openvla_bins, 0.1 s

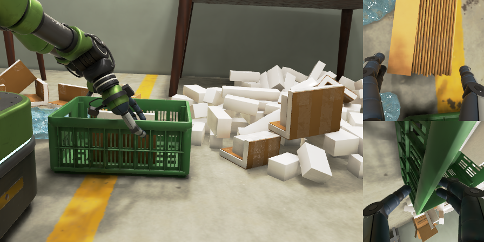R -115 14 938, 44 62 65, -24 -61 75, 44, tips 0 -31 145, 12 30 147, -12 30 147. L -316 -54 1368, 1 76 64, 99 8 -11, 126, tips 0 75 146, 12 -74 146, -12 -74 146. Camera 419, 5 -96 -26

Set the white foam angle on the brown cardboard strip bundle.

128 128 128 128 128 128 89 128 128 128 128 128 128 128 128 128 128 132 132 128 128 128 255 128 128 128 128 128 128 128 128 128
